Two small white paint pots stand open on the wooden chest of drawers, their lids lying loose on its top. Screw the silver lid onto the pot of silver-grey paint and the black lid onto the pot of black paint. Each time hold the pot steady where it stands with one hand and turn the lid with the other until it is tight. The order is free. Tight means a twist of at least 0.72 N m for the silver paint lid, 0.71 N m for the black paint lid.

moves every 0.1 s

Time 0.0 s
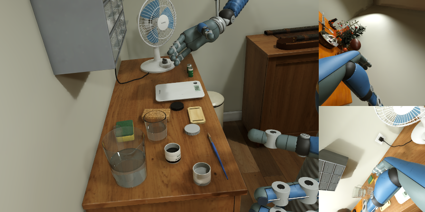C530 R526586525478506403410538522154t526483696i537667699m507668700r478668694e648516632 L538583340403493525524509597154t527517696i537333698m507332700r478331694e645541275

R501498500 L501499500
hold
Li502500500m501500500r500517502
R502498500 Li503500500m502500500r500566490
Li504500500m503500500r502594454
R502498500 L502498500m503500500r504580417
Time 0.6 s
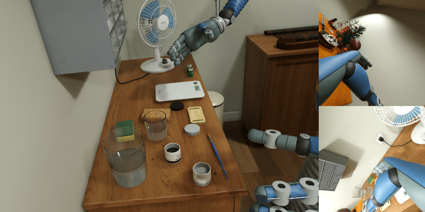C530 R526586525478506403410538522154t526483696i537667699m507668700r478668694e648516632 L538584340403493525524509597154t527517696i541333699m510332700r479416666e645541275

L502498499r504537426
hold
Lr500500488
Lr500500497
Ri499500500m500497500
Ri496500500m500469498r500484502
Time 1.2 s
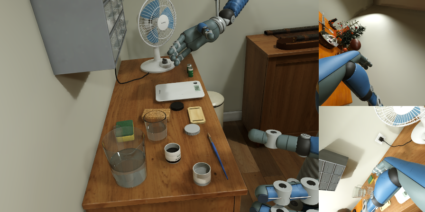C530 R526586525478506403410538522154t526483696i537667699m507667700r478668694e648516632 L538583340403493525524509597154t527518696i541333699m511332700r482436607e645541275

Ri493500499m501430477r500434490
Ri491500499m503414440r502406454
Rm503438433r504420417
Rm503474452r504463426
Rm501494481
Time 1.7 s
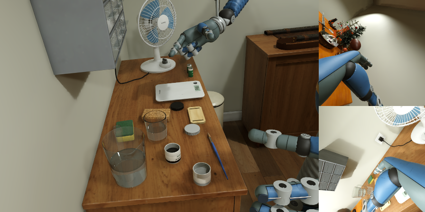C530 R526586525478506403410539522112t526482696i527667697m510573636r481566630e648516632 L538583340403493525524509597154t527518696i541333699m511332700r482436607e645541275

Rm500498490r500500488
Rm500499493
Rt500504501i500488502 L501499501t500496501i500508501m500504500
R502499498500501497500t500512502i500481502 L498499503498500498500t500488502i500516501m500512500
R503499495500503494500i500483501 L496499507496500496500m500512500
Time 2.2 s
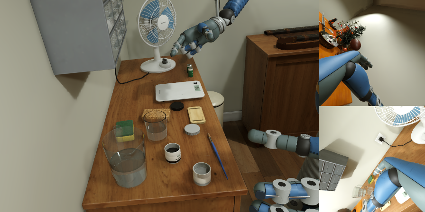C530 R526586525478506403410538522104t527485697i527659699m510570620r481564607e648516632 L538583340403493525524509597153t527515697i541339700m511334699r482436607e645541275

R504500492499504491500t500514500i500487500 L493498509494500495500t500486500i501511500m500512500
R505500491499505490500t500511500i500487500 L492498511493500494500t500489500i501512500m500512500
R505501491499505490500t500511499i500487500e500503500 L492498512493500493500t500490500i500512500m500512500
R506500489499505489500t500512500i500487500e493491497 L492499513493500493500t500488500i500512500m500512500
R506500488498504489500t500512500i500487500e484477493 L492499513493500493500t500489500i500512500m500512500
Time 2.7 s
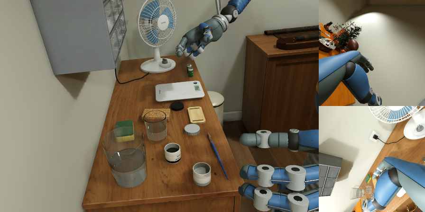C530 R526587522473507404418551527069t527507698i527633700m511570620r481564607e651519633 L535584345403504525525517595109t527494698i542362700m511357699r482436606e641540276

R507500487498504489500t500512500i500488500e476464488 L491499514493501493500t500490500i500512500m500512500
R506501487498505489500t500511500i500488500e471456484 L491499514492501493500t500490500i500512500m500512500
R508501484498506487500t500511500i500496500e465446477 L489499518491501491500t500490500i500505500m500512500
R509502481498508483500t500511500i500496500e458437468 L487499523489502490500t500491500i500505500m500511500
R510503477497509480500t500510500e454434460 L484499528487502487500t500491500i500504500m500505500
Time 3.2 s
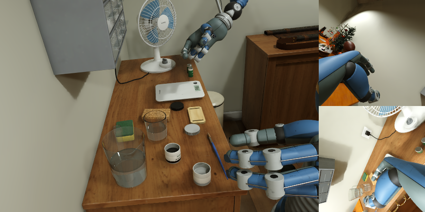C530 R528588517467508406430565531044t527525698i527620700m511569620r481564607e641501627 L531585351405517525528525593076t527478698i542376700m511376700r482436606e636539278

R510504475496510479500t500501500i500497500m500501499e454438456 L483500532486503486500t500501500i500502500m501500500
R511505474495511479500t500499500i499500500m500501500e456443453 L482500534486504486500t500495499i500505499m500503499r500500498
R512505473494511479500t500503500i500498500e458448449 L483501536486504486500t500497500i500501500m500502500r500499500
R512504472494511479500t500513499i500491499m500500497r500501497e460452447 L483501537486505486500t500494500i500503500m500503500r500500499
R512504471493510479500t500505500i500499500m500499500r501500500e463458447 L484501539486505486500t500500501i500498500m500500501r500500501
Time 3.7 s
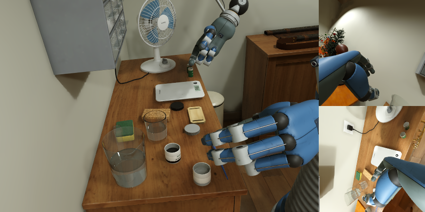C530 R531591507455512411457584533035t527532698i527616700m511570619r481565606e624477610 L524587365411539523538537585065t527471698i542381700m511380699r482435606e623535285

R512504470493510479500m500500501r500500501e467464448 L484501540486506486500t499500500i500499500
R513505470492511480500e470470450 L484501541487506486500
R513505470492511480500e474476454 L484503542487507485500
R514505470492511481500e476481457 L484503543488507485500
R514505469491511481500e478485461 L484503544488508485500
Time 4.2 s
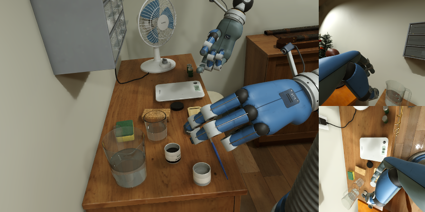C530 R534594495445515418487596526035t527533698i527617700m511570620r481565607e612464591 L518590381422560520552543574066t526471698i542379700m511379700r482435606e609528295

R514505469491511481500e480490465 L484503545488508485500t501500500
R513506469490511481500e481494469 L485503545488509485500
R513505468489511482500e482499474 L485503545489509485500
R513506468489511482500e482503478 L486504546489510485500
R513505468488512483500e482507482 L486505546490510485500
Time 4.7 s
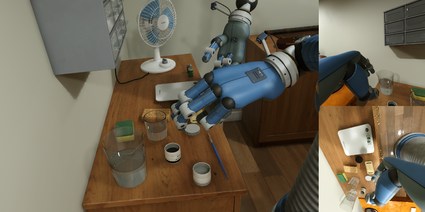C530 R538597483436518426515598511035t527533698i527617700m511570620r481565607e604460578 L513594399439577516568542560066t527471698i542379700m511379700r482435606e596520308

R513505468488512483500e483510486 L486505547490510486500
R513505468487512483500e483513489 L487505547491510485500
R513505469487511484500e483516492 L487505547491511486500
R512505469487511484500e482519494 L487505547492511485500
R512505469486511485500e481522497 L488507546492511485500
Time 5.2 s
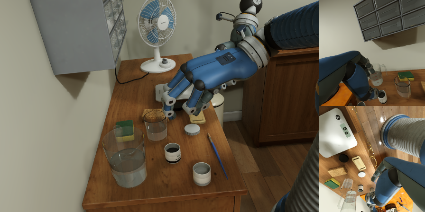C530 R541600470427521435537592489035t527533698i527617700m511570620r481565607e598463571 L509598418458590510584534543066t527471698i542380700m511379700r482435606e586512324

R511505469486512485500e481525498 L488506546493511485500
R511505469485512486500e481527498 L488507546494511486500
R511505469485512486500e481529499 L488508546494512486500
R511505469484512487500e480531499 L488508545495512486500
R511505470484512487500e480532499 L489508545495512486500
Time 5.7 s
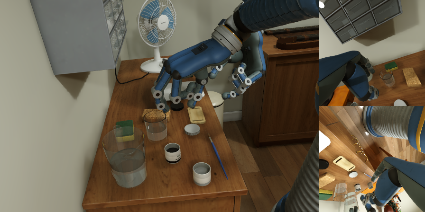C530 R545603459420524445549579463035t527533698i527617700m511570620r481565607e590470567 L506602436480598505595518527066t527471698i542380700m511379700r482435606e579507340

R510505471483512488500e480533498 L489509544496511486500
R509505471483512488500e480534497 L490510544497511486500
R509505472483512489500e480535496 L491511546498509489500
R508504473483512489500e482535493 L492513548499506493500
R508504473482513490500e481536491 L493515551
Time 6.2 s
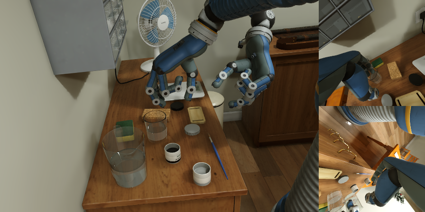C530 R547606448414526456550559437035t527533698i527617700m511570620r481565607e583481562 L503607454501600499599499513066t527471698i542380700m511379700r482435606e573507358

R507505474482513491500e481536488 L495517552501502501500
R507504475482513491500e482542491 L496518553
R506505476482513492500e482548497 L496519552
R505504477481513492500e484556502 L498522551
R504505479481513493500e485560504 L499523551
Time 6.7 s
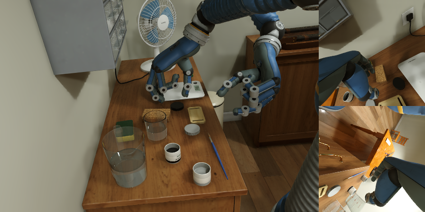C530 R549608439410527467542535416035t527533698i527617700m511570620r481565607e575496557 L502615476502600499599498511066t527471698i542380700m511379700r482435606e570514379

R503504480481513493500e488563505 L501526549
R503504481481513494500e490564502 L503528548
R502503484482513495500 L505529542
R501503486484512496500 L508529534
R499504488487509498500 L509526524
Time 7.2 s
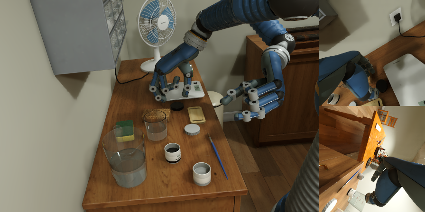C530 R549610432407529478526509404035t527533698i527617700m511570620r481565607e570518556 L504626495502600499599498511066t527471698i542380700m511379700r482435606e571523398

R498505488491506499500 L509523516
R497505488494503500500 L508518509
R495505490 L507513504
R496504493 L505507502
hold
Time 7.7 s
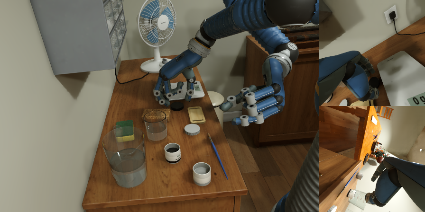C530 R547613428406528481520500402035t527533698i527617700m511570620r481565607e569528553 L507634499500600500599500511066t527471698i542380700m511379700r482435606e572528403

hold
hold
hold
hold
hold
R501498498 L502498498
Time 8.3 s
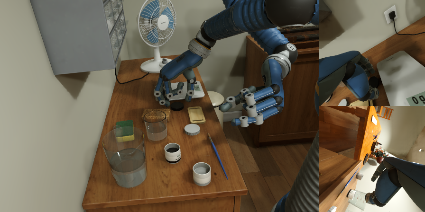C530 R547613428406528480520500402035t527533698i527617700m511570620r481565607e569528553 L507634499500600500599500511066t527471698i542380700m511379700r482435606e572528403

R502497498 L502497497
hold
hold
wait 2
L501499498t500499500m500501500
L501500496t500495499i500502500m500503499r500500499
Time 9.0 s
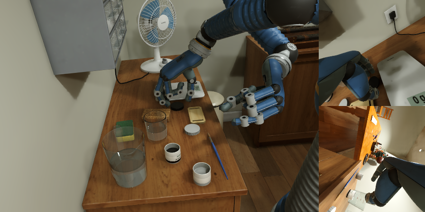C530 R547613428406528480520500402035t527533698i527617700m511570620r481565607e569528553 L507634499500600500599500511066t527471698i542380700m511380700r482435606e572528402

L501501494t500499500i499500500m500501500r500500501
L501502493t500495499i500503500m500503499r500500499
L501503495t500501500i500499500m501500500r500500501
L501504497t500496500i500502500m500502500r500500499
L501504499t500501500i500500501m500500501r500500501
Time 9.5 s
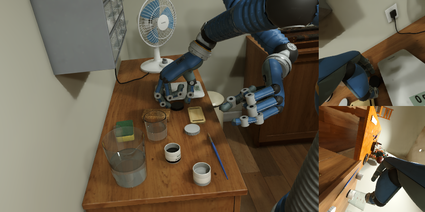C530 R547613428406528480520500402035t527533698i527617700m511570620r481565607e569528553 L507635497500600500599500511060t527468697i542381700m511382699r482435606e572528401

L501504499t500496500i500503500m500502500r500500498
L502505499t500501500i500501500m500501500r500500501
L502505499i500501500e501511502
L501505499r500500501e501511502
L501504499e501510502
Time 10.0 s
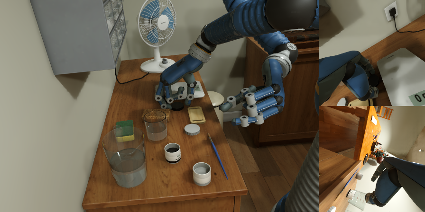C530 R547612428406528480520500402035t527533698i527617700m511570620r481565607e569528553 L507638497500600500599500511058t527467698i542383700m511383700r482435607e572530401

Le501507502
L501498499
Li500499500
L501498499t499500501
hold
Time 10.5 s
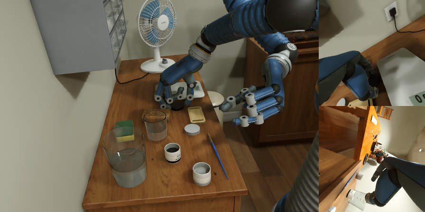C530 R547613428406528480520500402035t527533698i527617700m511570620r481565607e569528553 L506638497500600500599500511058t527467698i541383700m511383700r482435607e572531401

hold
hold
L502499498t500496500i500504500m500503500
L502500498t500487500i500512500m500512500
Li500513500m500512500
Lt500497499i500501500m500500499
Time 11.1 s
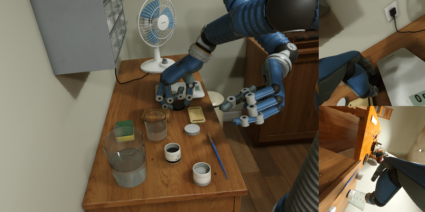C530 R547613428406528480520500402035t527533698i527617700m511570620r481565607e569528553 L507638497500600500599500511048t527464700i542390701m511390701r482435607e572531401

Lt500492497i499500498m500499498r500500497
Lt501487496i499502498m500501498r500500495
L501498499t501486497i499505498m500504498r500500495
L501494499500501500500i499507499m500506499r500500495
L501489498500504500500r500500495
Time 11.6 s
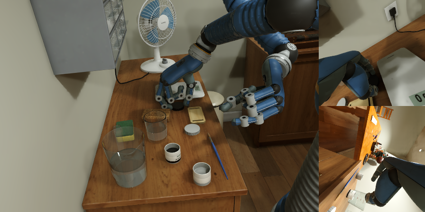C530 R547613428406528480520500402035t527533698i527617700m511570620r481565607e569528553 L507638497500600500599500511048t527462698i542387700m511388699r482435600e572531401

L501483497500508500500r500499495
L501475493500512501500r500499496
L501470489500516502500r500499496
L502467483500518506500r500499496
L502466477501520509500
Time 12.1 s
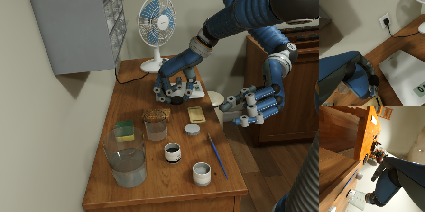C530 R547613428406528480520500402035t527533698i527617700m511570620r481565607e569528553 L506628494496600500600504492048t527462698i542388700m511388700r482434593e570523392

L503469472502520512500r500498497e501481443
L503471469503519514500e503488439
L503475465503518514500e506494435
L503477462504518514500r499499499
L503479458505519513500
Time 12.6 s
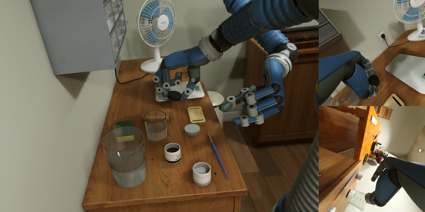C530 R547613428406528480521500402035t527533698i527617700m511570620r481565607e569528553 L505617482476597508591525467048t527462698i542388700m511388700r481432590e571516367

L503481454506519513500
L502483449506520511500e525509418
L501485445506521509500e531510417
L499487440505523506500e536505420
L498489437503524503500e536495432
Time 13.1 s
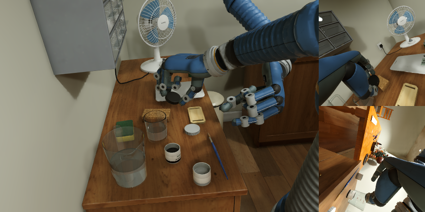C530 R547613428406528480521500402035t527533698i527617700m511570620r481565607e570528554 L504611462467591524573541445048t527462698i542388700m511388700r481431590e580518335

L496491436501524500500
L495494438498523496500
L495496443495522493500
L494498448492520492500
L494499455489516491500
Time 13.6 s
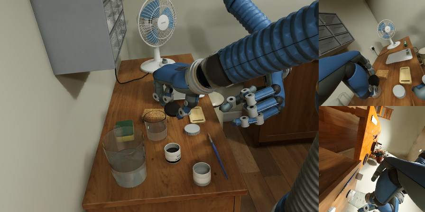C530 R547613427406528481520500402035t527533698i527617700m511570620r481565607e570528553 L502610440480593529553536423048t527462698i541388700m511388700r481431590e589505321

R501498502 L495500461488512491500
L496501468488507492500
L497501475489503494500
L498501485492500496500
hold
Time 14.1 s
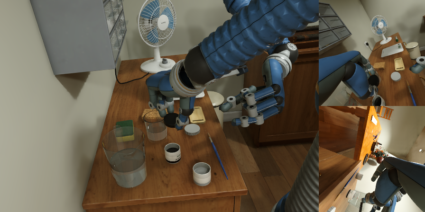C530 R547613428406528481520500402035t527533698i527617700m511570620r481565607e569528553 L500611428490598519548522415048t527462698i541388700m511388700r481431590e588488332

R501499500 L500499498
hold
hold
L501498501499500500500
R498500500 L501499500498500500500
